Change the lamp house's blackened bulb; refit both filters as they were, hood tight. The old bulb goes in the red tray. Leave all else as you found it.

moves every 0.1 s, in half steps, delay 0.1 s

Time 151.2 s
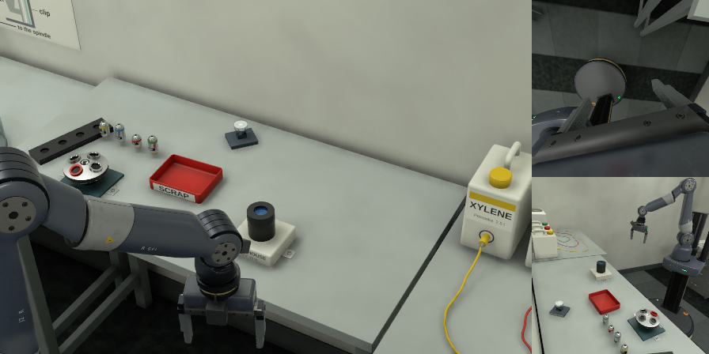C539 R473787494499600500599501488110e411679466

hold
B503500500
B511499499
B522499499
B532498499
B542498498
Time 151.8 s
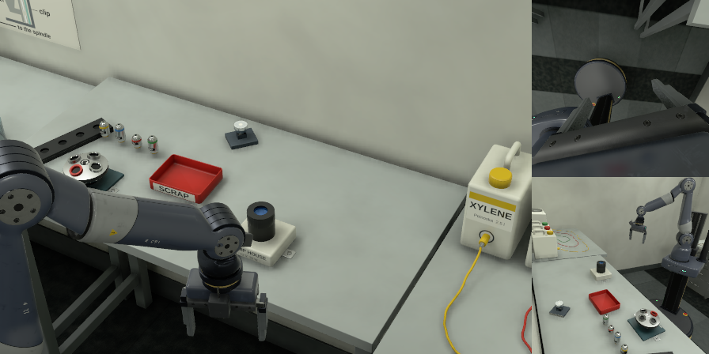C539 R474787500499600500599501488110e412679470

B550497497
B556497497
B561496497
B565496497
B568496497
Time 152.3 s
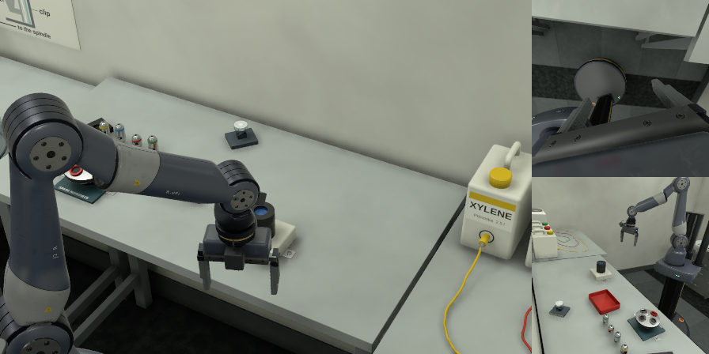C539 R480787528499600500599501487110e417679497

B566496497
B565496497
B560497497
B555497497
B548497498
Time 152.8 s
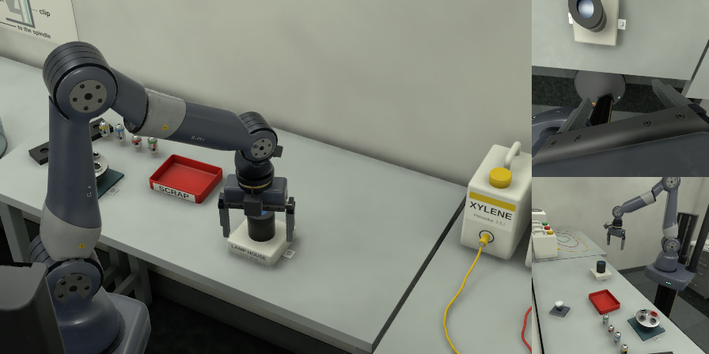C539 R488787562499600500599501486110e424679532

B540498498
B530499499
B520499499
B509499500
hold
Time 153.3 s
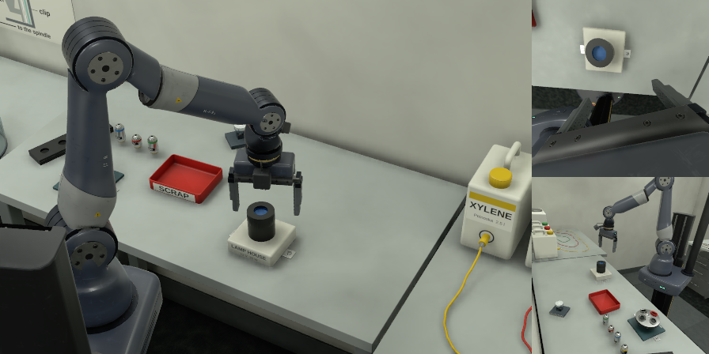C539 R491787578499600499599501485110e428679551

hold
hold
hold
hold
hold
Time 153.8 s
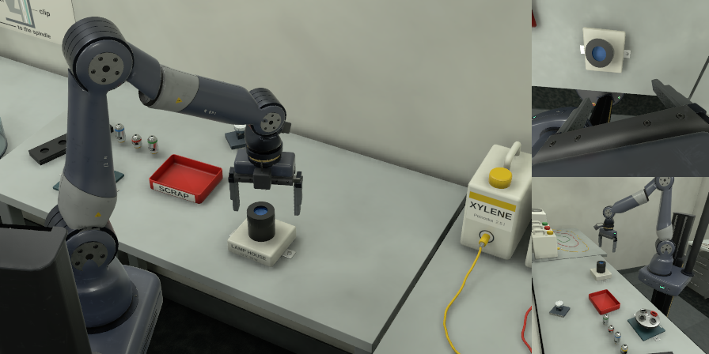C539 R491787578499600500599501485110e428679551

R500500503500518500470
R498500507500540500500
R497500511500568500500
R495500515500594500500
R496500522500606500500
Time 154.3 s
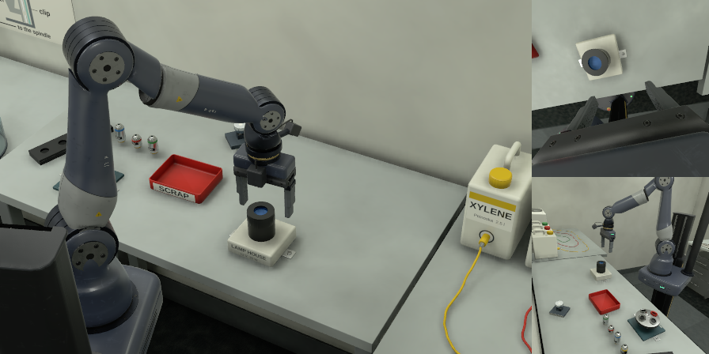C539 R491787580499600500586500449083e428679552

R496500528501608499500
R493502534503610500500
R491502538501608501500
R492506539501610501500
R492508536500610500500
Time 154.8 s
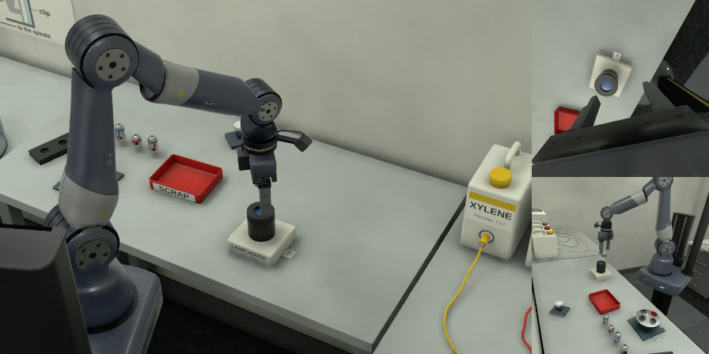C539 R489788589499600500502500400080e429680554

R493510531500610500500
R494514527500608500500
R496516520501610499500
R498516515501610499500
R498516510501608501500
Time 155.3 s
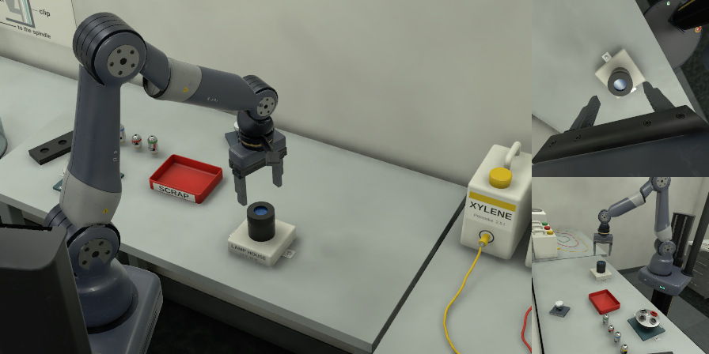C539 R488791596500600500415500447080e432681558

R497516505501608501500
R499514501500608500500
R500510500500604500500
R500508500501582499500
R499504499501552499500
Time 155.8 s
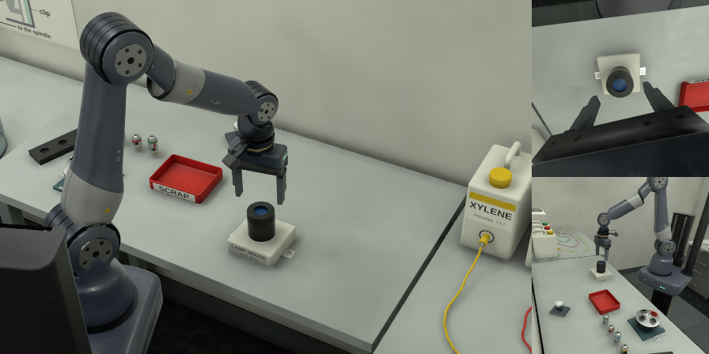C539 R488795597500600500408500540080e434682560

R499500499500526500500
hold
hold
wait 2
R499510499
R500524497
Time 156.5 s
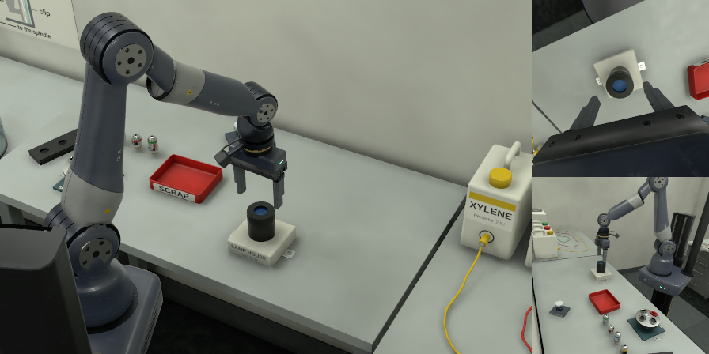C539 R488796597500600500417500555080e434682561

R501542499
R501554499
R499554499
R499544499
R499530499
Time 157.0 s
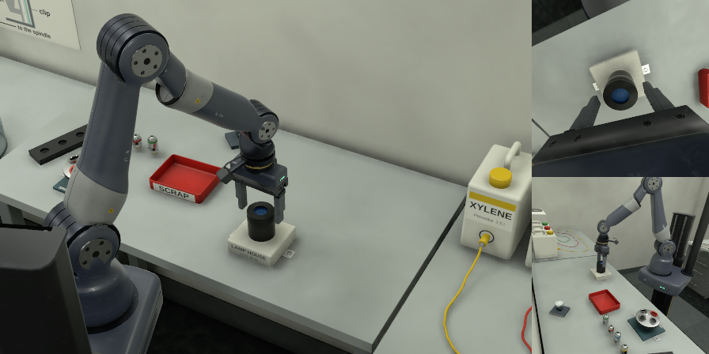C539 R488807597500600500417500555080e440685565

R500518500500500500467
R500508500
R500502500500502500500
hold
hold
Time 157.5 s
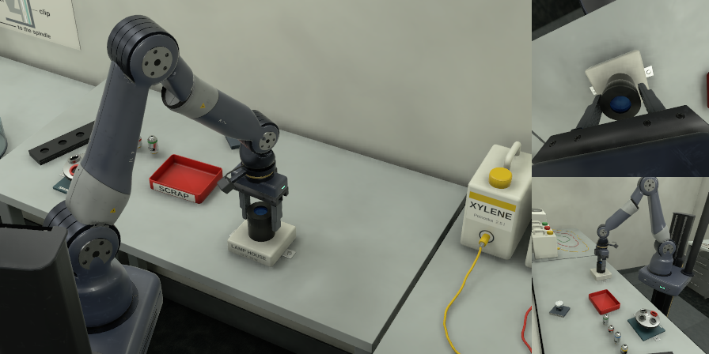C539 R488812597500600500417500556060e444687567

hold
R499498499500498500500
R499498499500488500500
R499498499500480500500
R499498499500484500500
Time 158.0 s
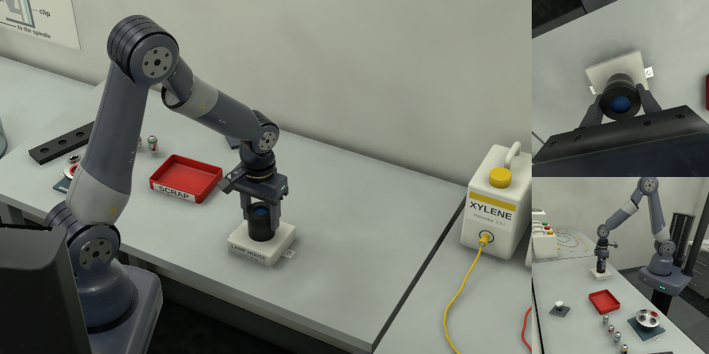C539 R488812597500600500414500552057e443687567

R499498499500492500500
hold
hold
R499498499500464500500
R499498499500426500500
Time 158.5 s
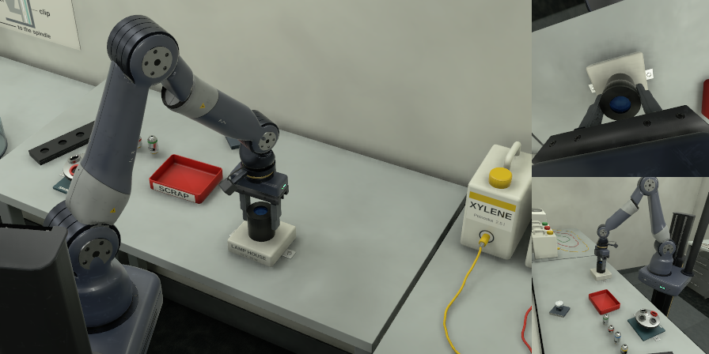C539 R488812597500600500411500545057e443687567

R499498499500404500500
R499498499500394500500
R500498497500390500500
R500498497500388500500
R500498497500388500500
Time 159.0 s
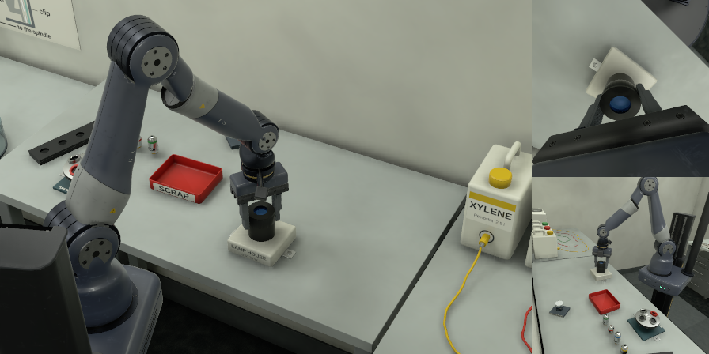C539 R488811597500600500411500454057e443687567

R501498499499388499500
R501498499499388499500
R501498499500390497500
R501498499500390497500
R501498499500388497500
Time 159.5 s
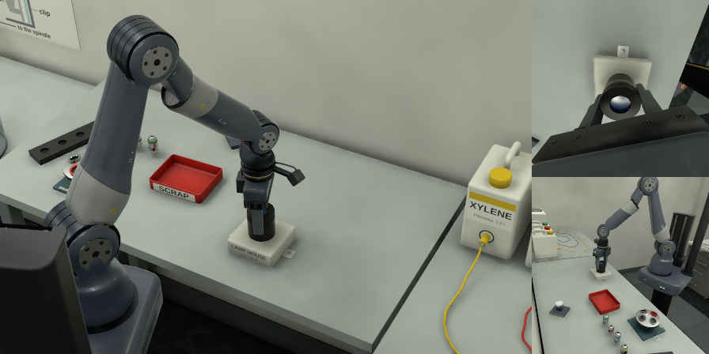C539 R488811597499600500495500400057e443687567

R501498499500388497500
R501498499500388497500
R500498500500388497500
R500498500500388497500
R500498500500388497500
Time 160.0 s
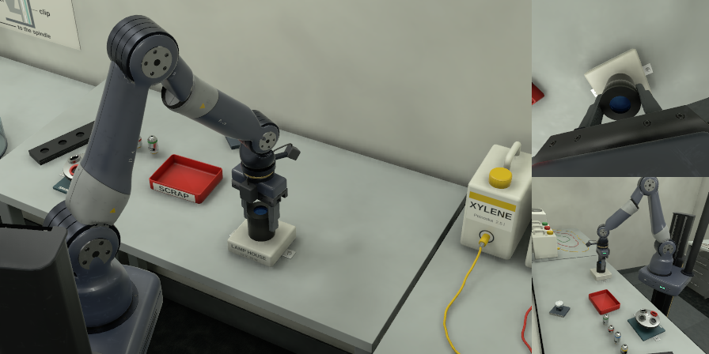C539 R488811596499600500584500445057e443687567

R500498500500388497500
R500498500500388497500
R500498500501388499500
R500498500501390499500
R500498500501396499500
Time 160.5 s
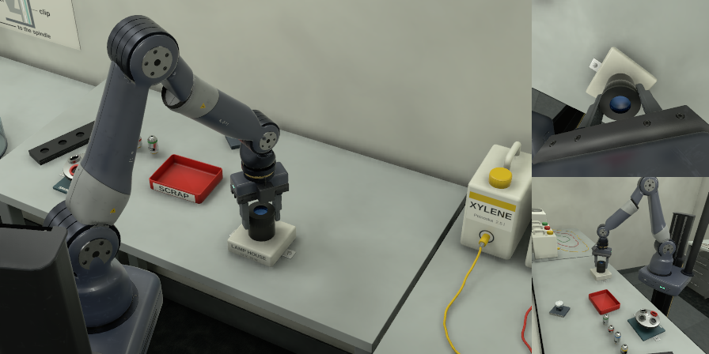C539 R488811596499600500589501545057e443687567

R500498500501436499500
R500498500501476499500
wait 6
R499496499
hold
hold
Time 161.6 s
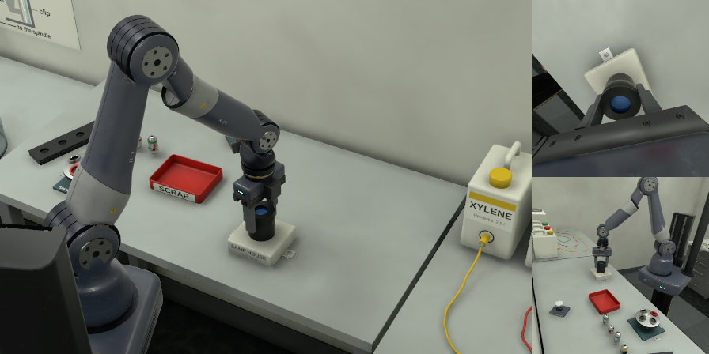C539 R488811596499600499565501576057e443687567

R499500499500500500500
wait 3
R499498499501546499512
R499496499501592499500
R499496499501608499500
R500498500500612500500
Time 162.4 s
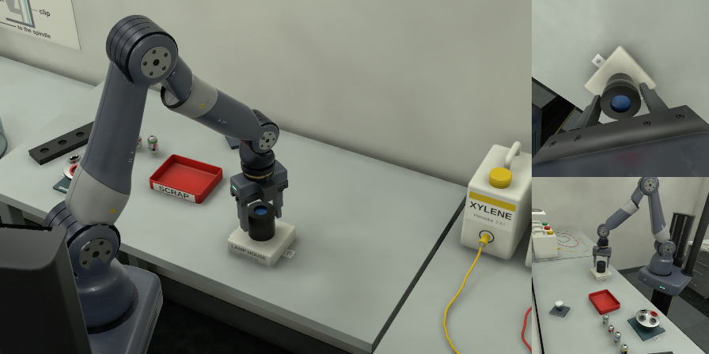C539 R488811596500600500591500542069e443687566

R500500500500612500500
R500500500500612500500
R499500499501612501500
R500500500503610500500
R500500500500612500500
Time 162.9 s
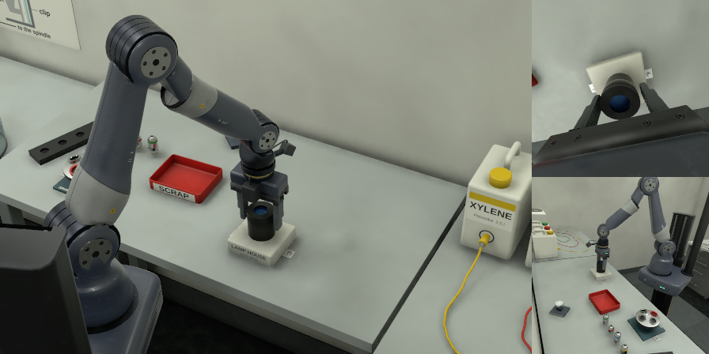C539 R488811596500600500581500442069e443687566

R500498500500610500500
R500498500500612500500
R499498499501612501500
R499500499501612501500
R499500499500610500500
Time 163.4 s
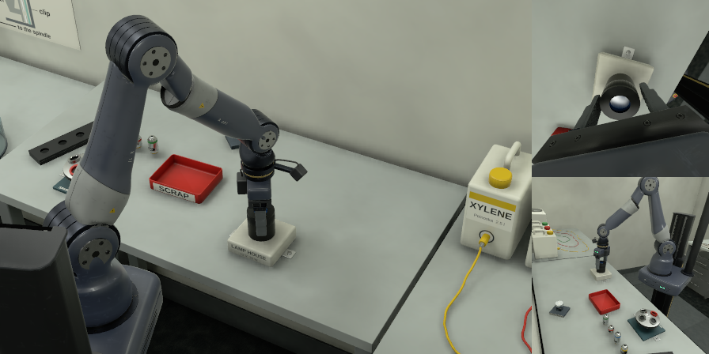C539 R488811596500600500491500400069e443687566

R500500500500612500500
R500498500500612500500
R500498500500610500500
R500498500501612499500
R499500499501612499500
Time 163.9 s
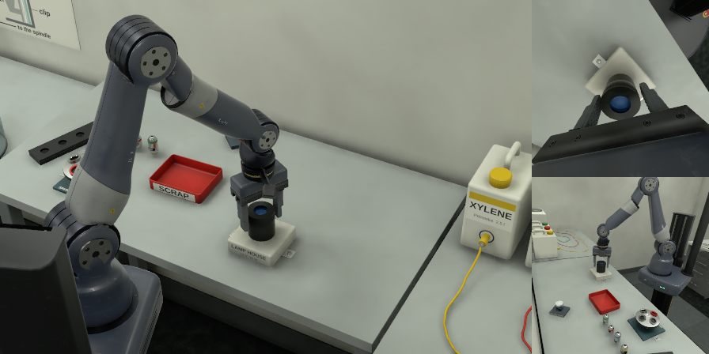C539 R488811596500600500409500458069e443687566

R499500499501610501500
R500500500501610501500
R500498500500604500478
R499498499500566500500
R497500500500526500500
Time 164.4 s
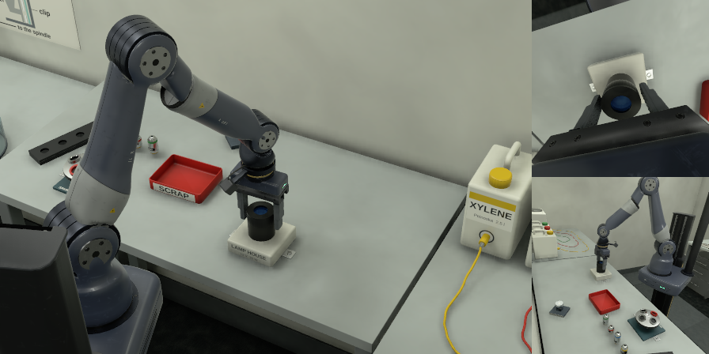C539 R488811596500600500414500552064e443687566

R500500500
hold
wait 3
R500500500500452500500
R500500500500406500500
R500500500499390499500
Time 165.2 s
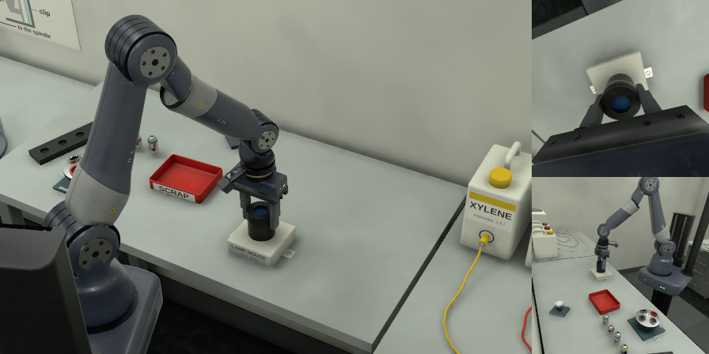C539 R488811596500600500411500545057e443687566

R500500500499390499500
R500500500499388499500
R500500500499388499500
R500500500500388497500
R499500499500388497500
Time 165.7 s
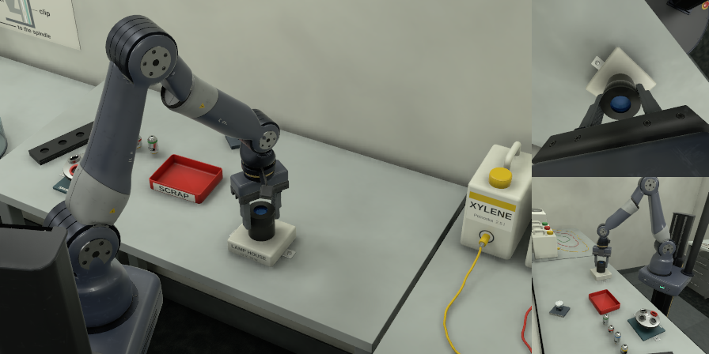C539 R488811596499600500416499445057e443687566

R499500499500388497500
R497500500500390497500
R497500500500388497500
R499500499501388499500
R497500497501390499500
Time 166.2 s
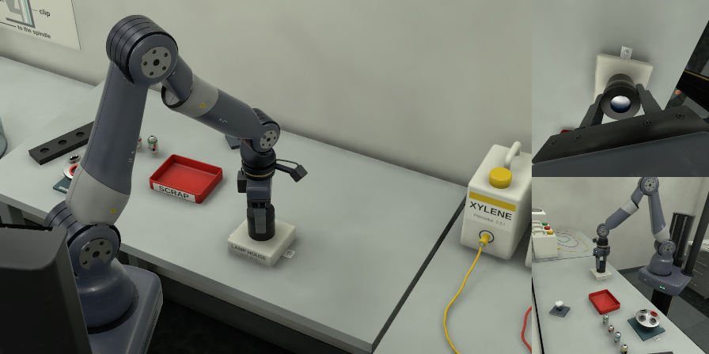C539 R488811597499600500506500400057e443687566

R497500497501388499500
R497500497501388499500
R497500497501388499500
R497500497501388499500
R499500496501388499500
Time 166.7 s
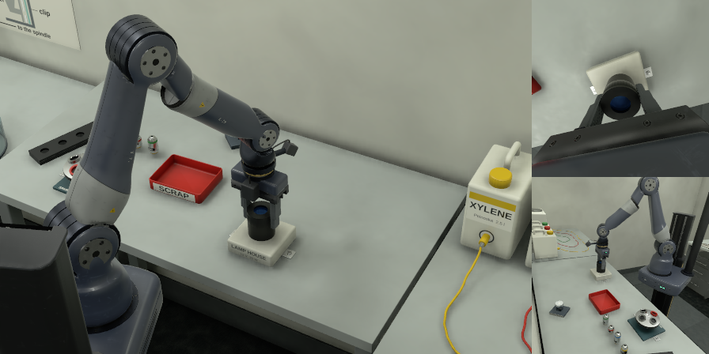C539 R488810597500600500589500455057e443687566

R499500496500388500500
R499500496499388499500
R499500496499390499500
R500500497499390499500
R502500496500388497500
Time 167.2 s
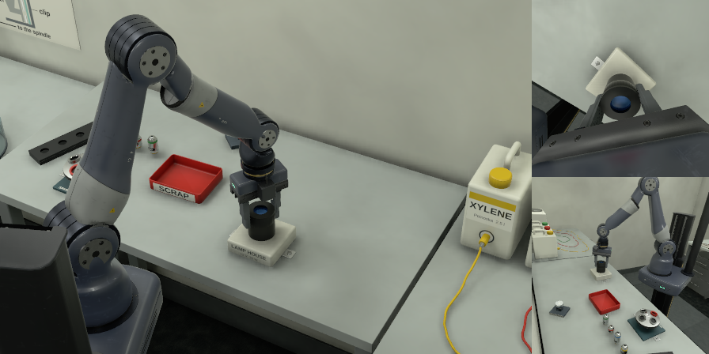C539 R487810597499600500584501554057e443687566

R502500496500396497500
R502500496500432497500
R502500496501482499512
R503500497501542499500
R501500499501588499500
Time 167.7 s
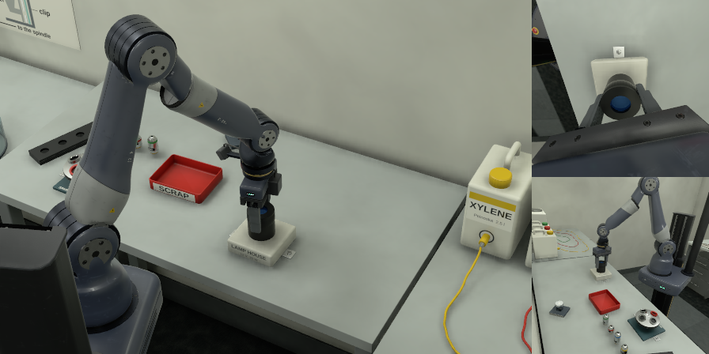C539 R487810597499600500530500595059e443687566

R499500499500608500500
R499498499500612500500
R500498500500612500500
R500500500500610500500
R500500500500610500500
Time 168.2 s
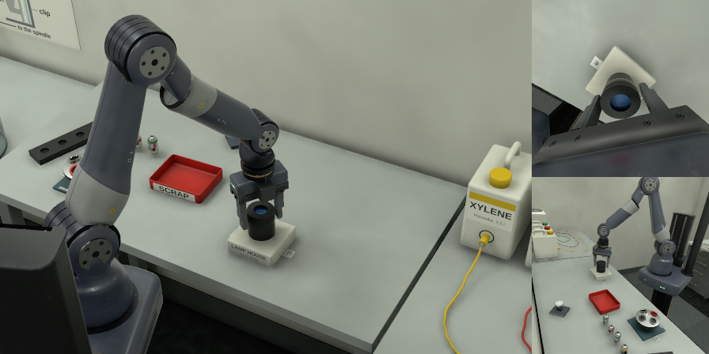C539 R488810596500600500595500532069e443686566

R500500500501612501500
R497500500501612501500
R499500499500612500500
R500498500500612500500
R500498500500610500500
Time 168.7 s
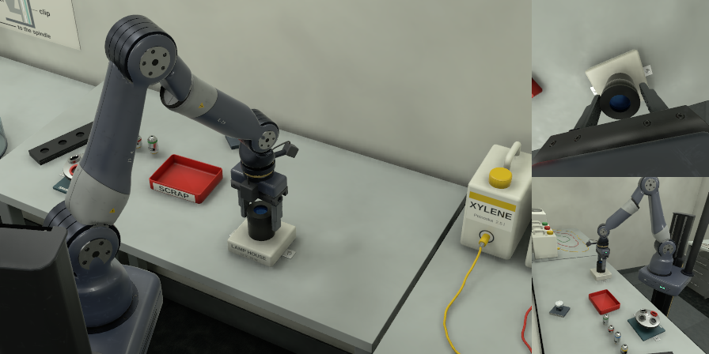C539 R488811596500600500575500434069e443686566

R500500500500610500500
R500500500501612501500
R499500499503612500500
R499500499500612500500
R499498499500612500500
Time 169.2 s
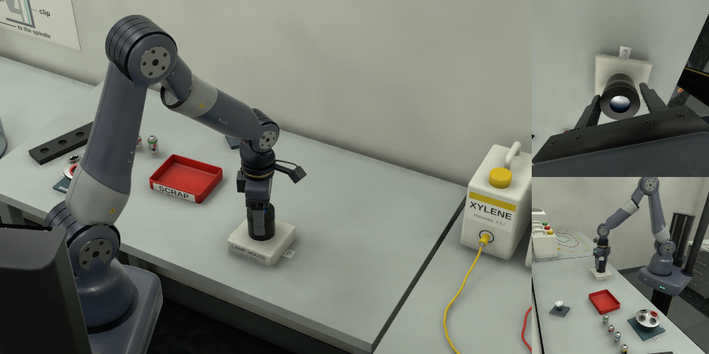C539 R488810596500600500481500402069e443686566

R500498500500612500500
R500500500500612500500
R500500500501612501500
R500500500503612500500
R499498499500604500478
